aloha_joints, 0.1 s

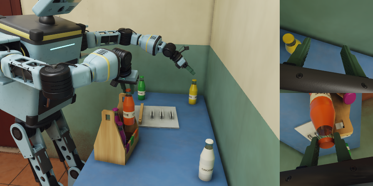R joints 98 16 -83 96 -86 69 -19, 427 77 292, -6 48 -88, -99 -12 0, 29. L joints 107 69 -108 70 68 -33 38, 617 638 268, 70 26 -66, 35 -94 1, 60. Torso joints 491. Base. Camera 902 -921 697, -36 86 -35, 92 39 1
[1.876, 1.207, -1.886, 1.220, 1.193, -0.578, 0.663, 0.55, 1.715, 0.286, -1.448, 1.681, -1.498, 1.199, -0.329, 0.27, 0.491, 0.000, 0.000, 0.000]

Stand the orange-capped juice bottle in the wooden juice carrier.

[1.788, 1.157, -1.900, 1.060, 1.049, -0.475, 0.868, 0.55, 1.715, 0.288, -1.446, 1.683, -1.496, 1.199, -0.330, 0.00, 0.492, 0.000, 0.000, 0.000]
